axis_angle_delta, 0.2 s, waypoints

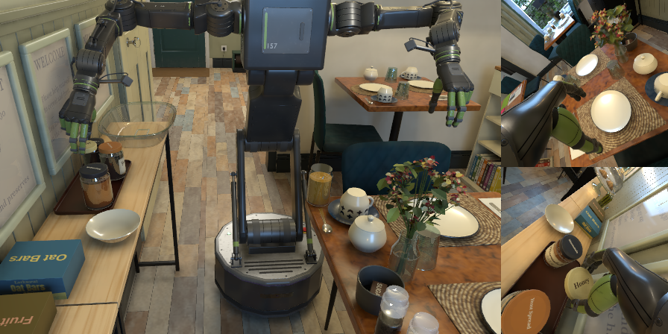R 421 -598 941, 0 -19 -98, 100 0 0, 58, tips 15 10 124, 24 83 125, 6 83 125, -10 43 56, -22 42 51. L 469 372 1031, 1 0 -100, -100 0 -1, 90, tips 15 6 124, 24 -99 125, 7 -100 126, -10 -40 66, -22 -39 59. Camera 1405 -245 1365, -89 9 -45, 9 100 2

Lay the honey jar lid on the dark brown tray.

right position: 0.1 -0.2 -1.9; rotation: 0.97 0.23 0.00 0.7; gripper: 4.3; thumb: 0.4 4.0 -1.0; index: -0.2 -2.3 -0.4; middle: 0.0 -2.0 -0.5; ring: 0.0 0.0 0.0; little: 0.0 0.0 0.0
left position: 0.0 0.0 0.0; rotation: -1.00 0.07 -0.05 0.1; gripper: 9.0; thumb: 0.0 0.0 0.0; index: 0.0 0.0 0.0; middle: 0.0 0.0 0.0; ring: 0.0 0.0 -0.1; little: 0.0 0.0 0.0
